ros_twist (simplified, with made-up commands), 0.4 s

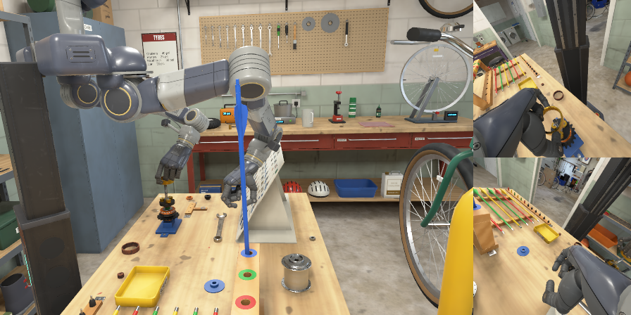R 334 -317 1006, -10 -24 -97, -93 38 0, 10, tips 18 30 106, 18 65 108, 6 44 74, -10 40 66, -22 39 59. L 253 -15 1030, -15 28 -95, 85 53 3, 31, tips 15 -15 109, 16 -77 108, 6 -45 62, -10 -43 56, -22 -42 51. Base. Camera -221 -1005 1393, 60 76 -26, 78 -63 -3

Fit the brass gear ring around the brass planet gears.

right_twist: {linear: {x: 0.000, y: 0.000, z: 0.000}, angular: {x: 0.00, y: 0.00, z: 0.00}}
right_gripper: {position: 0.009}
right_thumb: {thumb_x: 0.000, thumb_y: 0.000, thumb_z: 0.000}
right_index: {index_x: 0.000, index_y: 0.000, index_z: 0.000}
right_middle: {middle_x: 0.000, middle_y: 0.000, middle_z: 0.000}
right_ring: {ring_x: 0.000, ring_y: 0.000, ring_z: 0.000}
right_little: {little_x: 0.000, little_y: 0.000, little_z: 0.000}
left_twist: {linear: {x: -0.005, y: 0.013, z: -0.085}, angular: {x: 0.00, y: 0.00, z: 0.00}}
left_gripper: {position: 0.015}
left_thumb: {thumb_x: 0.000, thumb_y: 0.000, thumb_z: 0.000}
left_index: {index_x: 0.000, index_y: 0.000, index_z: 0.000}
left_middle: {middle_x: 0.000, middle_y: 0.000, middle_z: 0.000}
left_ring: {ring_x: 0.000, ring_y: 0.000, ring_z: 0.000}
left_little: {little_x: 0.000, little_y: 0.000, little_z: 0.000}
cmd_vel: {linear: {x: 0.000, y: 0.000}, angular: {z: 0.000}}
